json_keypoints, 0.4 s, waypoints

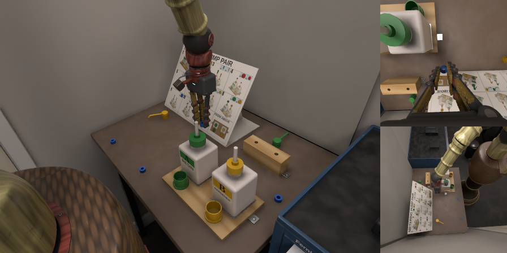R 536 364 126, 1 1 -100, -16 99 0, 19. Base. Camera 193 -232 610, 36 72 -59, 87 -49 -8
{"arm": {"points": [535.8, 363.2, 246.4, 539.6, 344.7, 126.3, 533.3, 382.9, 126.5]}, "base": [0.0, 0.0, 0.000]}

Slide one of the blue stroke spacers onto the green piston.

{"arm": {"points": [473.9, 280.2, 370.3, 476.4, 262.4, 250.3, 470.7, 297.6, 250.3]}, "base": [0.1, 0.0, 0.000]}
